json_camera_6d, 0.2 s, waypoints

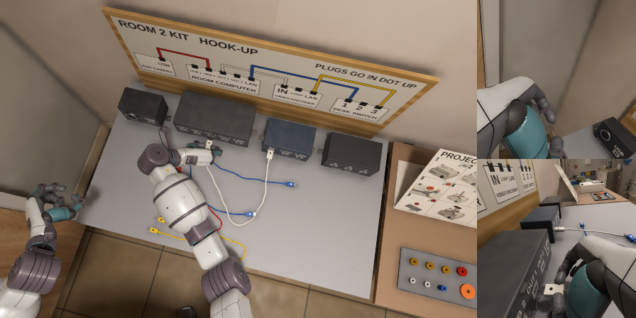R -112 -47 1188, 23 -32 92, 93 35 -11, 6, tips 23 38 133, 28 73 136, 9 56 79. L -478 94 889, 34 -42 84, 89 45 -13, 14, tips 24 -34 134, 26 -82 136, 9 -55 93. Base. Camera 1160, 0 -28 -96
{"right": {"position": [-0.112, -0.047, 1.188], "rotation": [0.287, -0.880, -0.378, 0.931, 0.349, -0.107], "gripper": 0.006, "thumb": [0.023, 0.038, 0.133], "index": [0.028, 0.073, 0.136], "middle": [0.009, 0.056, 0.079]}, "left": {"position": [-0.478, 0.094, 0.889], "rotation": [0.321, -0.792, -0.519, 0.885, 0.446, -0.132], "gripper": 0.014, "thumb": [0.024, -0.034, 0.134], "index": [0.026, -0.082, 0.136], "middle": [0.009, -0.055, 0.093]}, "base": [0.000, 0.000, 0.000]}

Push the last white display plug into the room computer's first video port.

{"right": {"position": [-0.112, -0.050, 1.186], "rotation": [0.298, -0.868, -0.398, 0.927, 0.362, -0.096], "gripper": 0.000, "thumb": [0.028, 0.064, 0.120], "index": [0.032, 0.049, 0.120], "middle": [0.009, 0.056, 0.079]}, "left": {"position": [-0.478, 0.094, 0.889], "rotation": [0.321, -0.792, -0.519, 0.885, 0.446, -0.132], "gripper": 0.013, "thumb": [0.024, -0.033, 0.133], "index": [0.026, -0.082, 0.135], "middle": [0.009, -0.055, 0.093]}, "base": [0.000, 0.000, 0.000]}
